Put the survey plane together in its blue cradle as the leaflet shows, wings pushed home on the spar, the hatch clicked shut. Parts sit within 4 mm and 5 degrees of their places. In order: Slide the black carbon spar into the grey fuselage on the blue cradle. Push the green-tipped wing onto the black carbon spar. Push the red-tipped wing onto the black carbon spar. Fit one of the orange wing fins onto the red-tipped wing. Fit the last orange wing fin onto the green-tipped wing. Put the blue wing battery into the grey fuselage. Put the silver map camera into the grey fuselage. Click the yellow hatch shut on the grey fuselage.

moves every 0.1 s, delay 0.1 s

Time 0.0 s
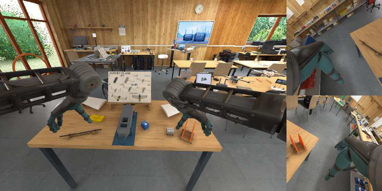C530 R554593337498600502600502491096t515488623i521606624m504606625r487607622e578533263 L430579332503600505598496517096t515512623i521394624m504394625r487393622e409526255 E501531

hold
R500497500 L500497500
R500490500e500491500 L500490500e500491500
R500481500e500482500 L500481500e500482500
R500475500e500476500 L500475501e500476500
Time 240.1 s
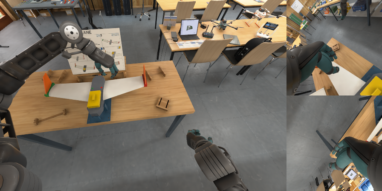C555 R577627283578547540439569539033t515523624i521571626m504571626r488571621e602619190 L460596356493599510402491515028t515475624i524432625m506431625r490460566e378568298 E531555

hold
hold
hold
hold
hold
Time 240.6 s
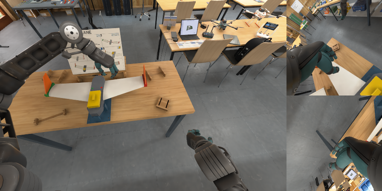C555 R577627283578547540439569539033t515523624i521571626m504571626r488571621e602619190 L460596356493599510402491515028t515475624i524432625m506431625r490460566e378568298 E531555

done
